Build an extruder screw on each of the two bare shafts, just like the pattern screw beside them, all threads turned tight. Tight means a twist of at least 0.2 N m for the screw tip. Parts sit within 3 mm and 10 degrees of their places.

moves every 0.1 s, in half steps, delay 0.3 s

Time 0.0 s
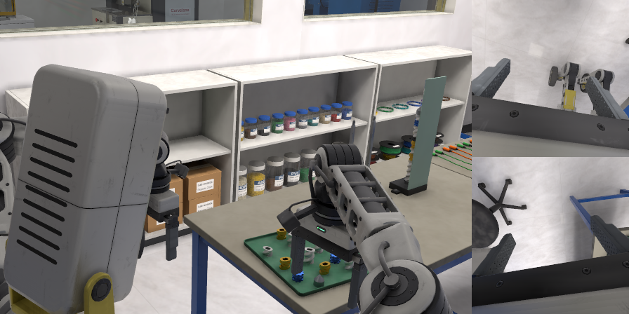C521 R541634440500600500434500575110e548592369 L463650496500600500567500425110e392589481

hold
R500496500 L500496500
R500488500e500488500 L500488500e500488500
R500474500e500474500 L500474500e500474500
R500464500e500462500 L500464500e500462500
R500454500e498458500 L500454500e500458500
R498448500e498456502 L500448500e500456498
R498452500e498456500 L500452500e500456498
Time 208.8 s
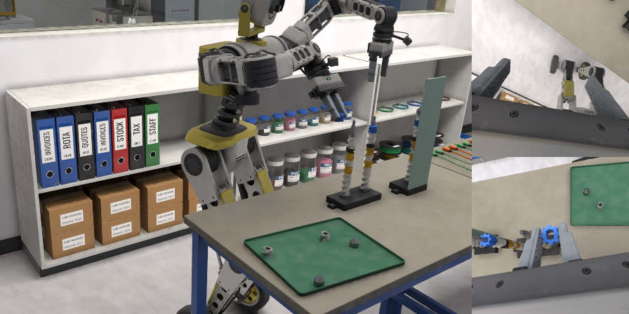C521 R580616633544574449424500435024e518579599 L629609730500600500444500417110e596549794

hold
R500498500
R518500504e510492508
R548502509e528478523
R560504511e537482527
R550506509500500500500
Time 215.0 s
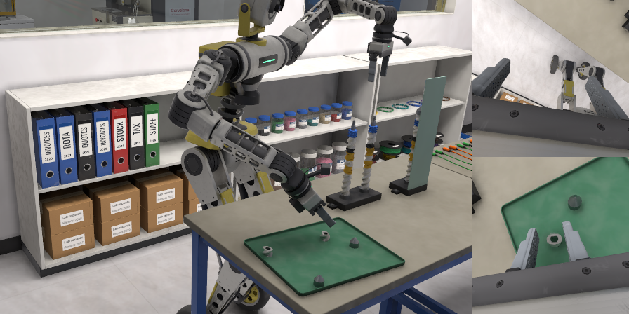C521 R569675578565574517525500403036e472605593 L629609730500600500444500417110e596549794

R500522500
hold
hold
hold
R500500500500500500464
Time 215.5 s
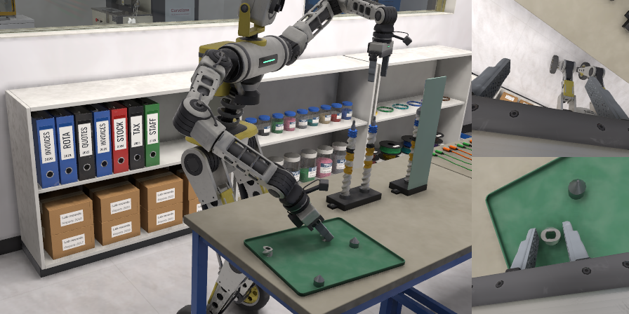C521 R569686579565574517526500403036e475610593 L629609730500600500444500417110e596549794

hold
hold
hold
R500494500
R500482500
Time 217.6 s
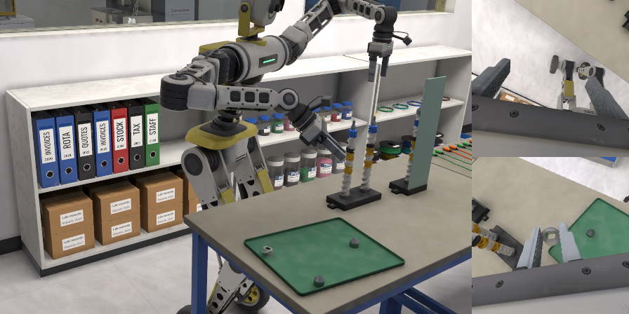C521 R578632599576563486482500402025e466593593 L629609730500600500444500417110e596549794

R533456575504534508500e646464511
R534464579506534510500e649462527
R536474583508532512500e647464545
R538484587508530512500e637466559
R536494585508526510500e617466568
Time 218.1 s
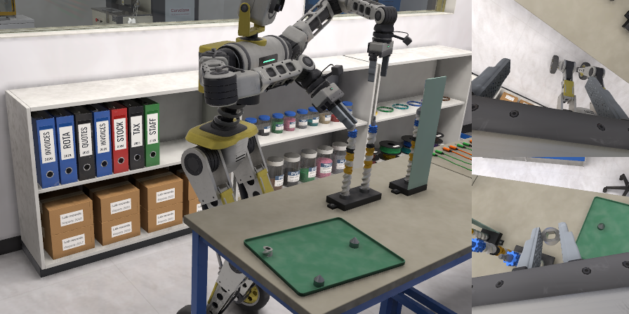C521 R587617618567565463452500413025e497588591 L629609730500600500444500417110e596549794

R529504575506520508500e589462566
R523508560504514504500e559458555
R517510540502510502500e537462541
R510506524e521472528
R504504510e508486514
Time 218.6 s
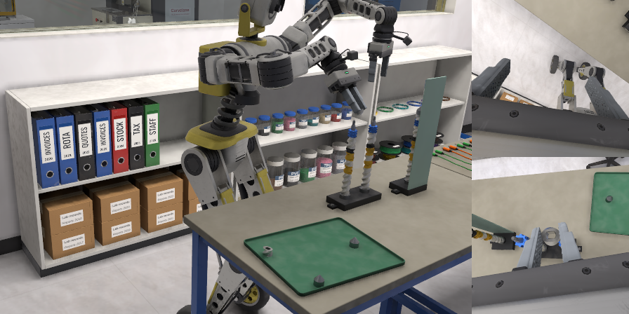C521 R597614642548574452430500429025e533576609 L629609730500600500444500417110e596549794

R500502502500500500500
R500500500
hold
R514498504500502500500
R544496509500504500500
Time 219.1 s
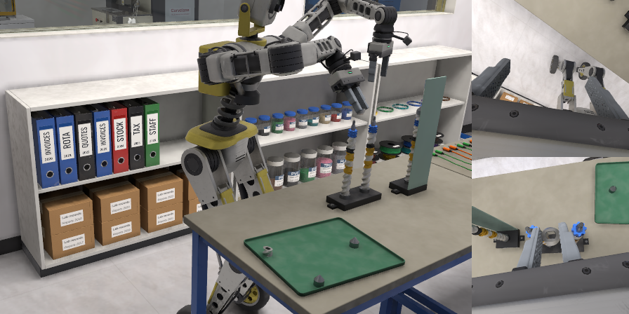C521 R599615647546574451427500432025e535572613 L629609730500600500444500417110e596549794

R558498513500506500500
R550502511
R530508507500502498500
R512512502
R504516500
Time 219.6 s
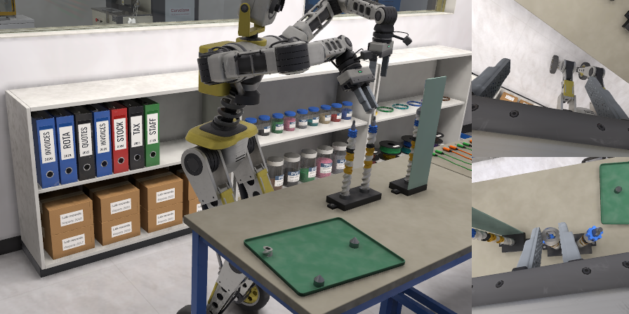C521 R608614649544574450425499434025e540572617 L629609730500600500444500417110e596549794

R500518500
R500524500
R500530500
R500530500
R500522500
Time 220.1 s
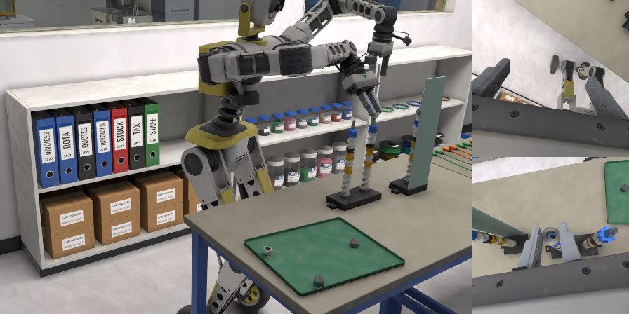C521 R610618649544574449424500435025e542574620 L629609730500600500444500417110e596549794

R500514500
hold
hold
hold
R500500500500500500511
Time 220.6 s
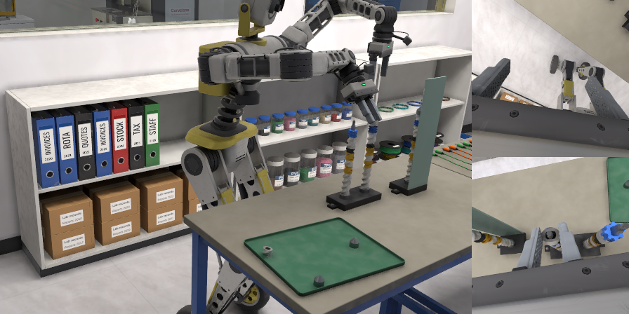C521 R611625649544574449424500435025e543578619 L629609730500600500444500417110e596549794

hold
hold
hold
R494494506
R484482518
R472468521500498500500
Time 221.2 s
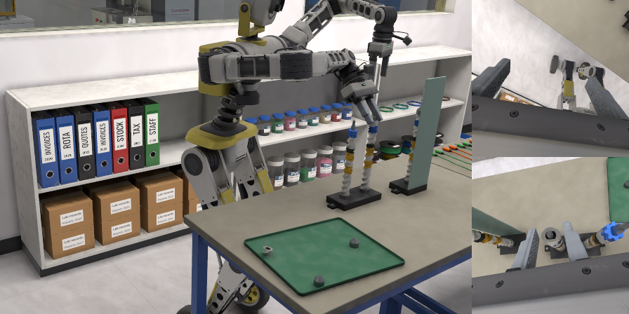C521 R611625649544574449424500434036e543578619 L629609730500600500444500417110e596549794

R462454507500494500500
R454448479500488502500
R447454447500480502500
R441468425504476504500
R438484417510474510500
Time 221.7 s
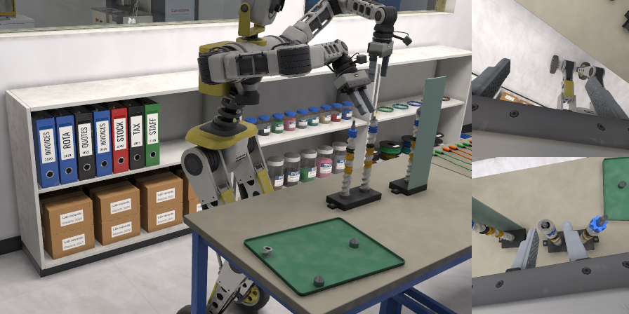C521 R602615650546574451428500431036e539573616 L629609730500600500444500417110e596549794

R438498419512472516500
R441510423512472520500e385518446
R445518429512472522500
R447524431512470522500
R447532431510470522500
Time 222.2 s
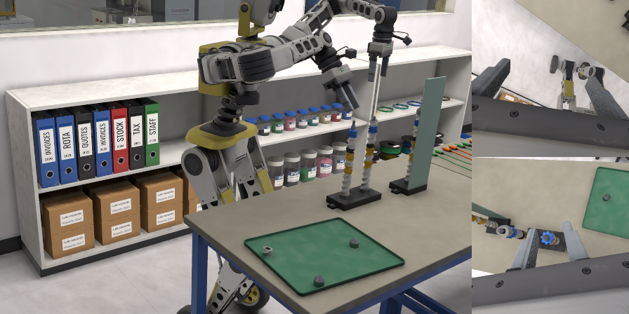C521 R586612629548582470447500415036e509575596 L629609730500600500444500417110e596549794

R447538433508468522500
R449542433506466520500
R449546433502466516500
R447550431500464512500
R445556431500462510500
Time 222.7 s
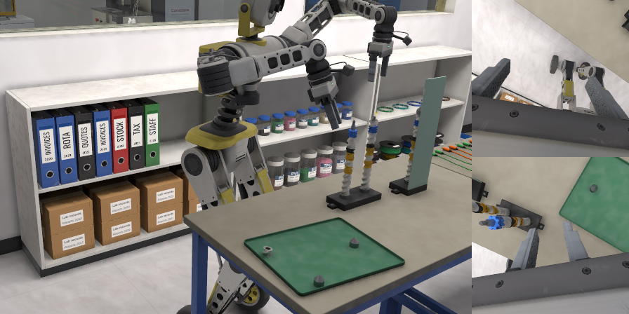C521 R573619613538592489471501404036e489582591 L629609730500600500444500417110e596549795

R447560433500462504500
R449564433500462498500
R449564435500464492500
R451564437502464486500
R453564439504466482500
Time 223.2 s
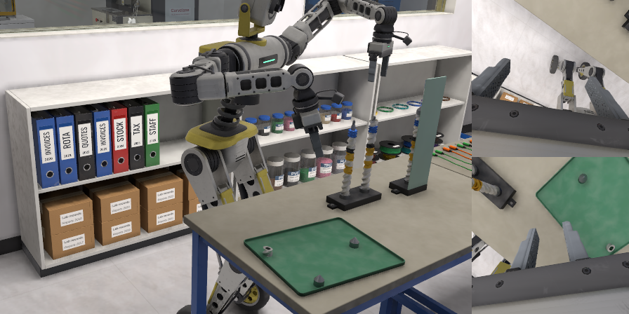C521 R559634595532595502504500400036e471589591 L629609730500600500444500417110e596549794

R455564441504468480500
R457562445506468478500
R457562445510470476500
R455564443512472476500
R453566443512472478500
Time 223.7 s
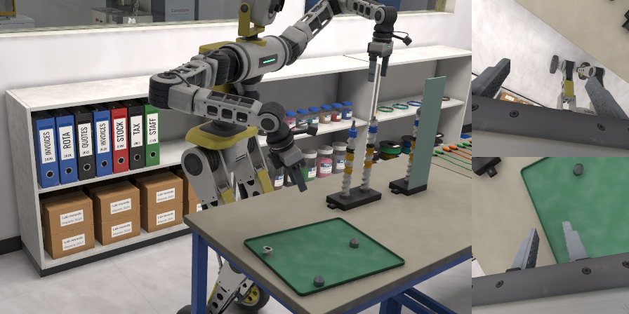C521 R545653577544588519538501407036e456594596 L629609730500600500444500417110e596549794

R455560445510474480500e544524485
R457550447508478486500
R465536455504484490500
R471526469502490496500
R482514478500494500500
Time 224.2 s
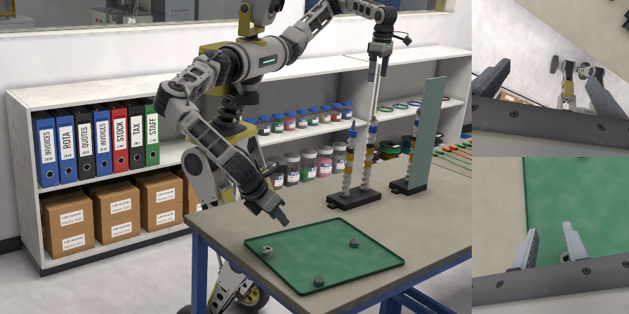C521 R534668563553576538557501418036e461599595 L629609730500600500444500417110e596549794

R492506490
hold
hold
R498520498
R498542498498500500500
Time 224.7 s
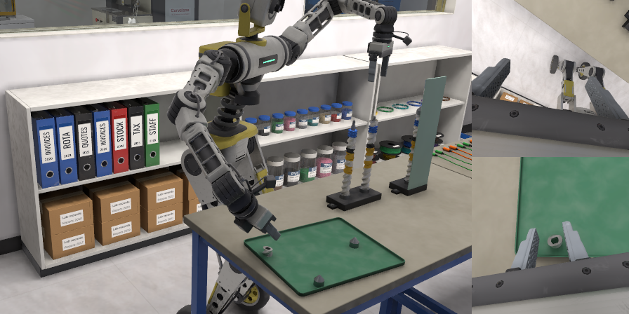C521 R528673557552574543563500422036e471604593 L629609730500600500444500417110e596549794

R500552500
R500546500
R500534500
R500522500
hold
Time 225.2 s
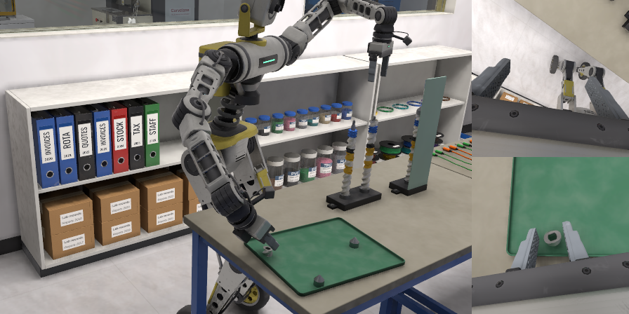C521 R528682556552574542563500422036e474608593 L629609730500600500444500417110e596549794

R500504500
R500500500
R500500500500500500464
hold
hold
hold
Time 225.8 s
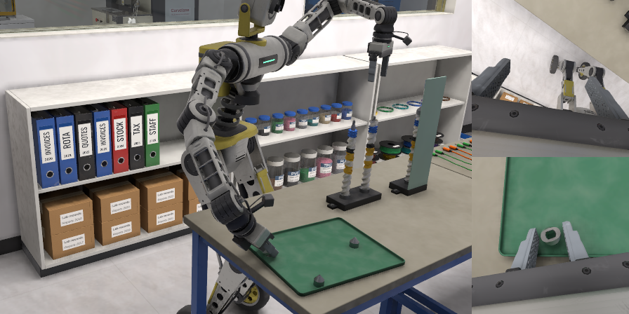C521 R528686557552574542563500422036e477612593 L629609730500600500444500417110e596549794

R500492500
R500480500
R504464504
R510450512
R522438526
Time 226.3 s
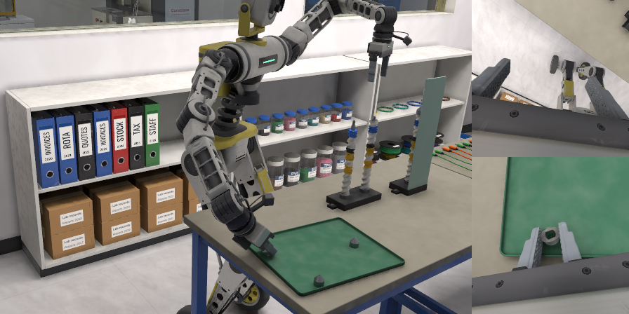C521 R528684556552574542563500422025e476610593 L629609730500600500444500417110e596549794

R539434541
R551436555
R555438561
R555438561
R555438561
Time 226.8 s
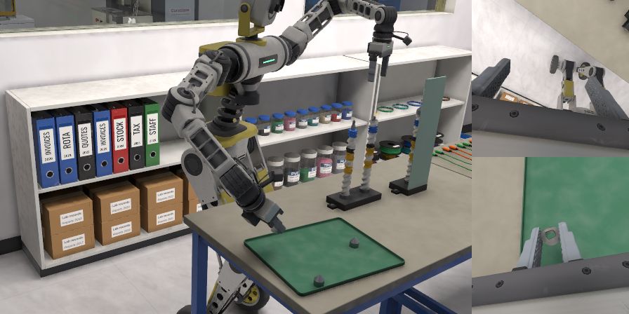C521 R536668565552575542563500422025e465600594 L629609730500600500444500417110e596549794

R555440561502502500500
R557440561500504500500
R555442561500504500500
R555442563502506500500e508486496
R557442563502508500500e514484494
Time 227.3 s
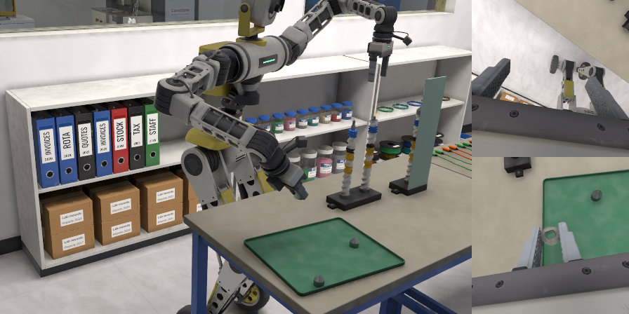C521 R551652581552575541562500421025e461596594 L629609730500600500444500417110e596549794

R557442563500510500500
R557444563500510500500
R557444563500510498500
R559446563500510498500
R559446563500512500500
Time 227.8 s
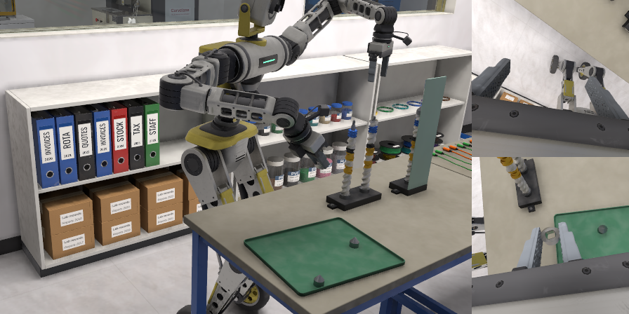C521 R566636598555575537556500417025e465593593 L629609730500600500444500417110e596549794

R559446563502510500500
R559448565502510500500e556474493
R555454561500508500500e562468497
R549462553500506500500e556474499
R539472541500506500500
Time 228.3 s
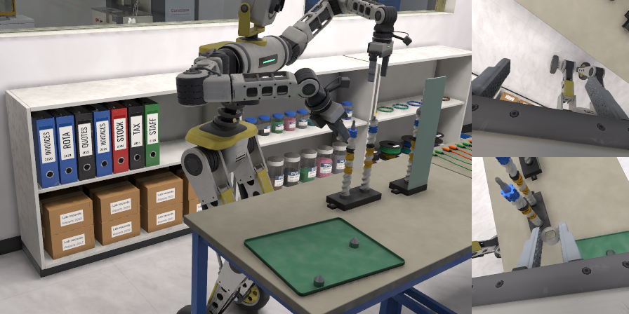C521 R581623614558574532548500412025e475590591 L629609730500600500444500417110e596549794

R529482529
R516490518
hold
hold
R500500500
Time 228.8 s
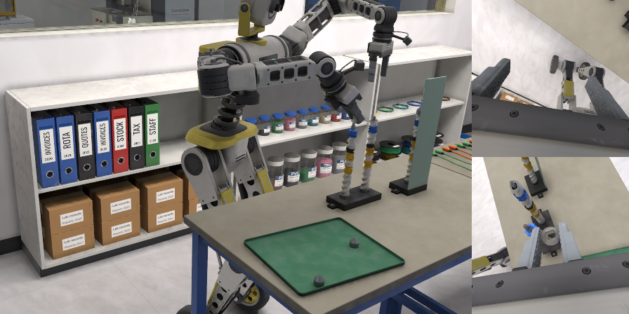C521 R592615626560575529544500410025e490583591 L629609730500600500444500417110e596549794

hold
R500500518
R503502548500496500500
R505502562
R505506550500496500500
R501508530
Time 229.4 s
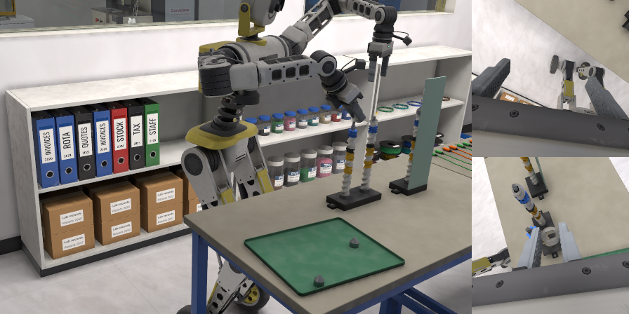C521 R592615627560575529544500410025e491583591 L629609730500600500444500417110e596549794

R498512512
R500516502
R500520500
R500524500
R500530500
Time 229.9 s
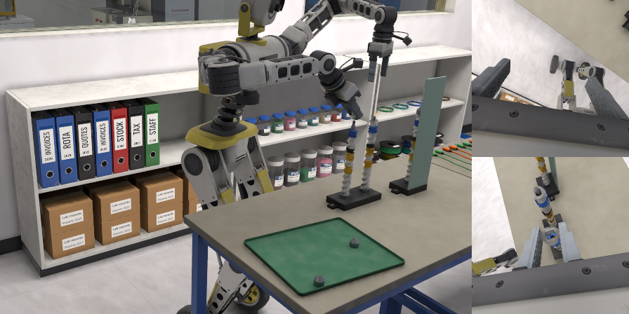C521 R593617638559575531546500411025e495583591 L629609730500600500444500417110e596549794

R500530498
R500524500
R500514500
hold
hold
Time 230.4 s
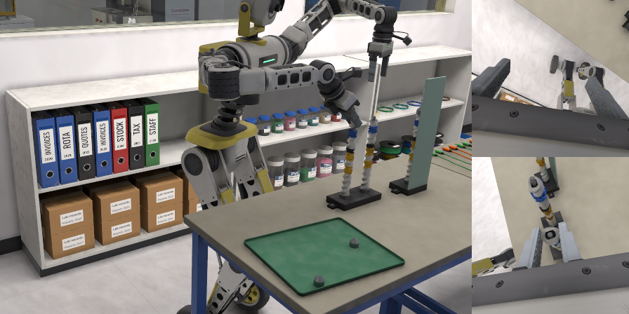C521 R593624638559575531546500411025e495585591 L629609730500600500444500417110e596549794

hold
R500502500500500500500
R500502500500500500511
hold
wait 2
R492492496
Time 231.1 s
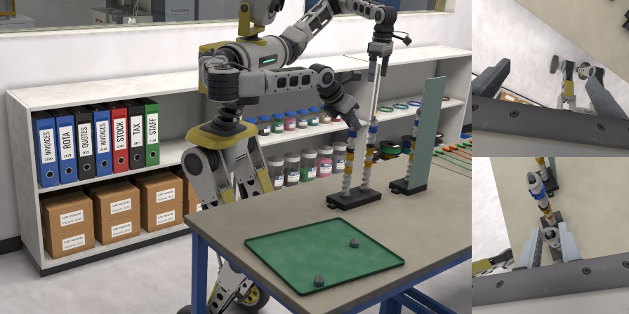C521 R593625638559574531546500411036e495586591 L629609730500600500444500417110e596549794

R478482488
R467476473500502500500
R461478453500506500500
R463494433500514500500e434500499
R470516415500522500500e440502503
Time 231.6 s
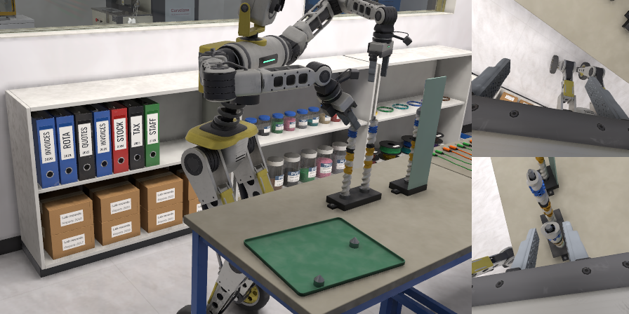C521 R589623635559574531546500411036e490586590 L629609730500600500444500417110e596549794

R476534404500526500500
R476540402500530500500
R476546404500534500500
R476548406500536500500
R478546408500536500500
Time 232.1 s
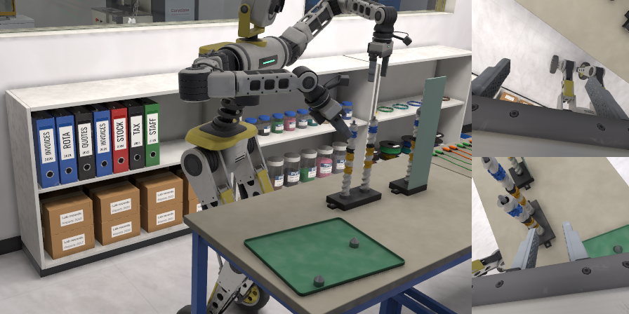C521 R581627613564574518527500404036e474588591 L629609730500600500444500417110e596549794

R478546412500536500500
R478546416498536500500
R478544416498536500500
R478544416500536500500
R480544418500536500500e500502500
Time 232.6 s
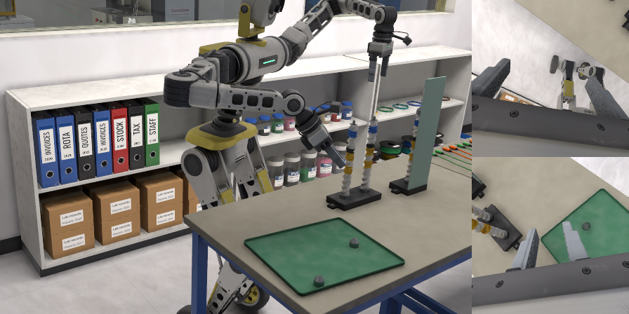C521 R575640588567574496494500400036e466592593 L629609730500600500444500417110e596549794

R480544418500536500500
R478544418500536500500
R476546416500536500500
R476544414500536500500
R476546412498536500500
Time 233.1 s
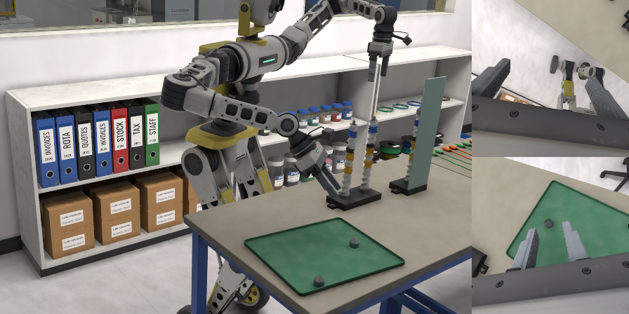C521 R570650568563574476464500407036e466593593 L629609730500600500444500417110e596549794

R474546410498534502500
R474546408500534500500
R474546406500532500500e538514495
R474542412500528500500e540514495
R477532424498522500500e536512497
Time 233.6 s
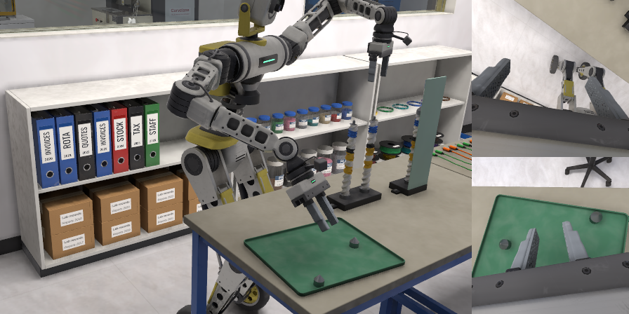C521 R562664542550574456434500425036e472598592 L629609730500600500444500417110e596549794

R481526442498516500500
R487516458500512500500
R492510474
hold
hold
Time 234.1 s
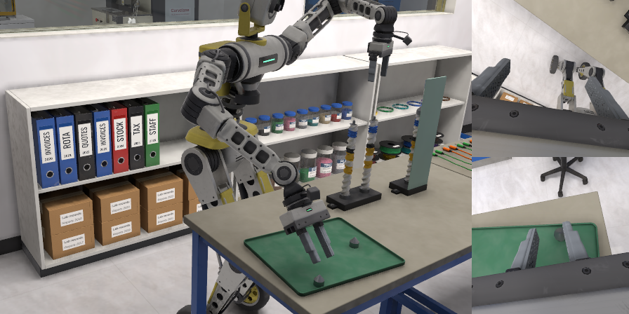C521 R557673524541574447421500438036e480601591 L629609730500600500444500417110e596549794

R502498500
hold
hold
R500520498
R500542498
R500552498
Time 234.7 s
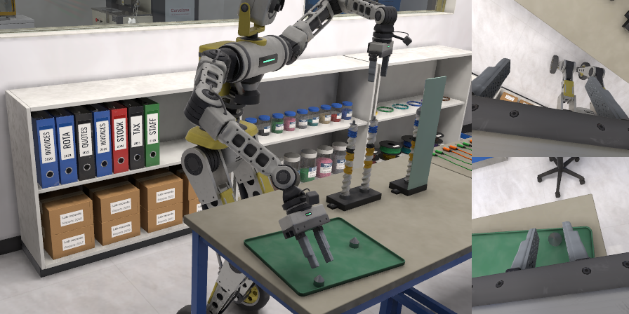C521 R556673522540574447420500440036e482602591 L629609730500600500444500417110e596549794

R500548498
R500534500
R500520500
R498508500
hold
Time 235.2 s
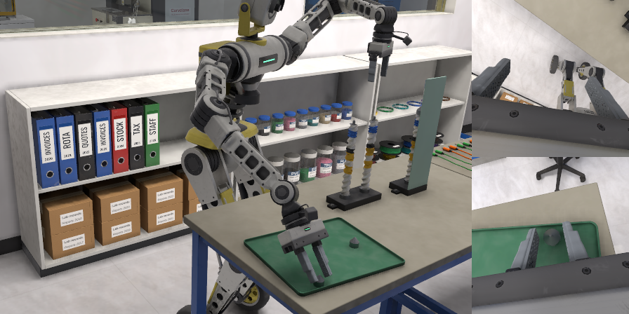C521 R557685522541574447420500440036e487608592 L629609730500600500444500417110e596549795

R500502500
R500500500500500500464
hold
R500500500
hold
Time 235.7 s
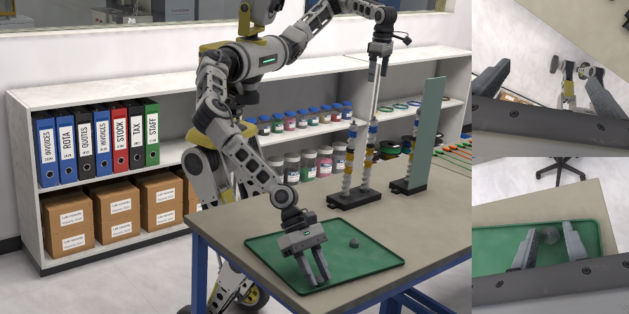C521 R556686522541574447420500440028e487608592 L629609730500600500444500417110e596549794

R500498500
R500486500
R502470502
R504454510
R510442524
R519438548
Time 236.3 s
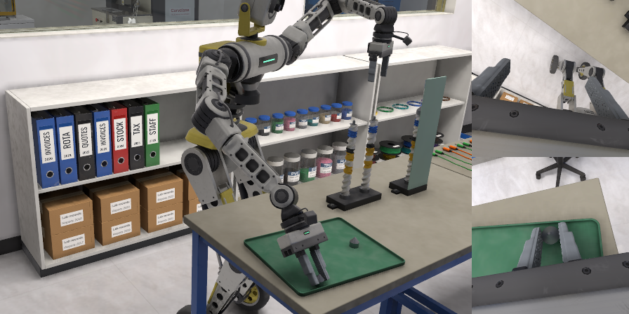C521 R556684522540574447420500440025e486607592 L629609730500600500444500417110e596549794

R529438569
R536440579
R536442581e488478498
R536444583e496476498
R536444583
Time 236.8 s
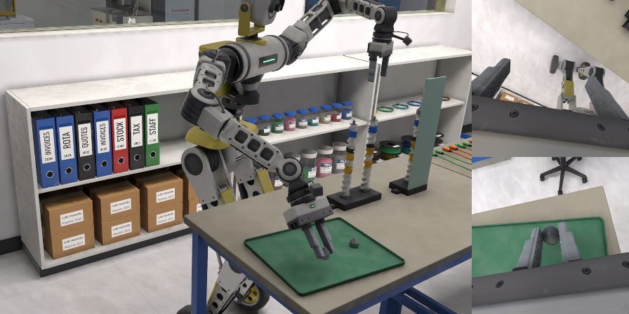C521 R561668534541574446420500440025e478600591 L629609730500600500444500417110e596549794

R536444583
R536446585500498500500
R538448587500490500500
R540448587500480502500
R540448587502472502500e516480498
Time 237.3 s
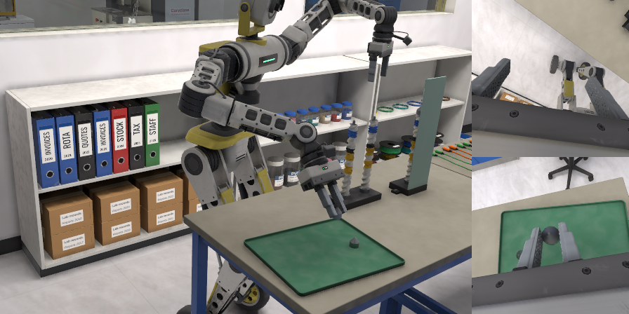C521 R571653556541574446420500440025e479596591 L629609730500600500444500417110e596549794

R540448589502468500500e514478498
R538448591500466500500e516482498
R538450589500464500500e520482500 Le500502500
R538452587500464500500
R538456587500464500500
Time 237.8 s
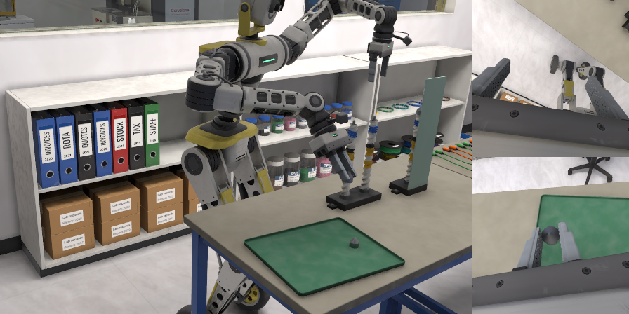C521 R580640578550574455433500426025e482592590 L629609730500600500444500417110e596549794

R538456587500464500500
R538458587502462500500
R538458589502462500500e540476505
R540458591500464498500
R540462595500466500500
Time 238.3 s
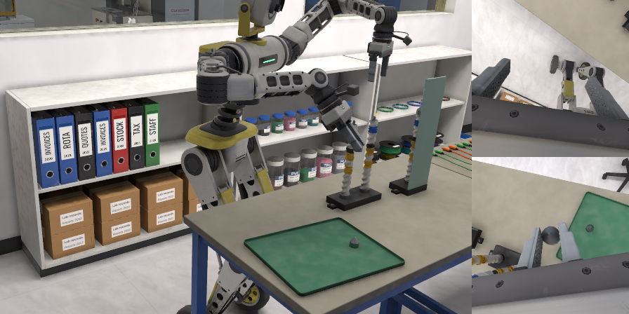C521 R590627602561574474461499408025e489588590 L629609730500600500444500417110e596549794

R540468595500468500500
R536476587500474500500
R529486573502480500500
R521494554502486500500e536490513
R515500536500492498500
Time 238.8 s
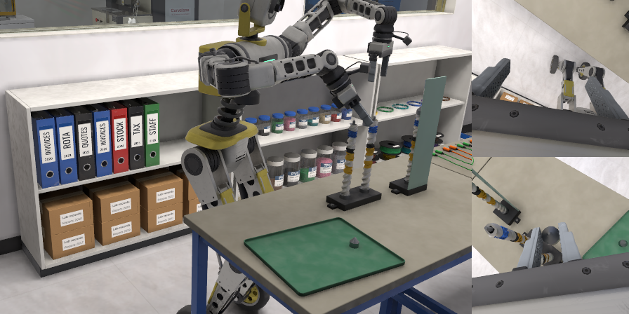C521 R602616629567574497496499400025e505582593 L629609730500600500444500417110e596549794

R508500518
R502500506500498500500
hold
hold
R515500528
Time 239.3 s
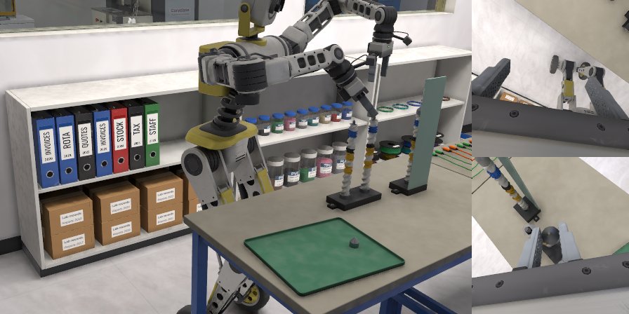C521 R606615640567574503505500400025e511581596 L629609730500600500444500417110e596549794

R529502553
R529506553
R517508534
R506510516
R502514506
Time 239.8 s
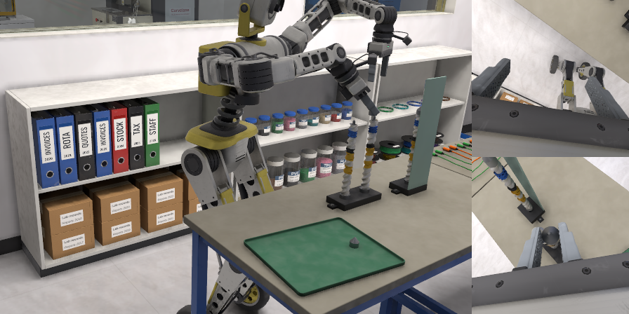C521 R610615647567575503505500400025e519580599 L629609730500600500444500417110e596549794

R500518502
R500520500500502500500
R500512498500516500500
R500504496500532500500
R500502496500538500500e528486519
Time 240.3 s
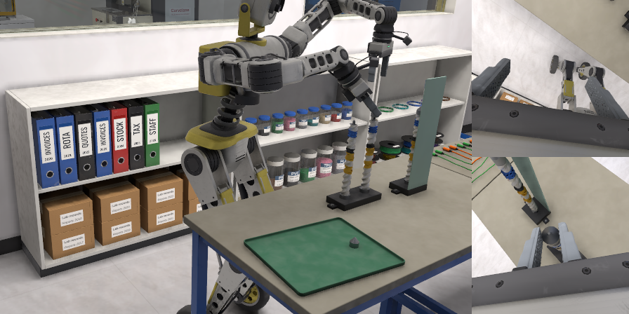C521 R611619650567574503505500400025e521582600 L629609730500600500444500417110e596549794

R500502496500538500500
R500502496500538500500
R500502496500536500500
R500502498500522500500
R500502498500508500500
